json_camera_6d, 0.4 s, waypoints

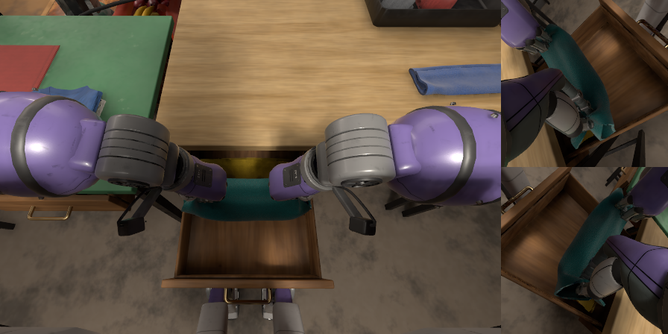R 101 57 459, 39 25 89, -92 11 37, 0, tips 14 38 125, 18 53 126, 3 50 126, -13 47 122. L -110 58 459, -39 25 89, -92 -10 -38, 2, tips 15 -35 124, 23 -53 126, 3 -51 125, -12 -47 122. Base. Head 0 66. Camera 1285, 0 -41 -91
{"right": {"position": [0.101, 0.057, 0.459], "rotation": [0.004, 0.963, -0.268, -0.922, 0.108, 0.372], "gripper": 0.000, "thumb": [0.014, 0.038, 0.125], "index": [0.018, 0.053, 0.126], "middle": [0.003, 0.050, 0.126], "ring": [-0.013, 0.047, 0.122]}, "left": {"position": [-0.110, 0.058, 0.459], "rotation": [0.006, 0.963, -0.269, -0.921, -0.100, -0.376], "gripper": 0.002, "thumb": [0.015, -0.035, 0.124], "index": [0.023, -0.053, 0.126], "middle": [0.003, -0.051, 0.125], "ring": [-0.012, -0.047, 0.122]}, "base": [0.000, 0.000, 0.000], "head": [0.001, 1.151]}

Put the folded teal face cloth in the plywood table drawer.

{"right": {"position": [0.101, 0.059, 0.466], "rotation": [0.004, 0.963, -0.268, -0.922, 0.108, 0.373], "gripper": 0.000, "thumb": [0.018, 0.064, 0.115], "index": [0.019, 0.037, 0.120], "middle": [0.004, 0.043, 0.122], "ring": [-0.013, 0.048, 0.122]}, "left": {"position": [-0.110, 0.060, 0.466], "rotation": [0.005, 0.963, -0.269, -0.920, -0.101, -0.378], "gripper": 0.000, "thumb": [0.017, -0.056, 0.116], "index": [0.020, -0.038, 0.120], "middle": [0.004, -0.045, 0.122], "ring": [-0.012, -0.047, 0.122]}, "base": [0.000, 0.000, 0.000], "head": [0.001, 1.150]}
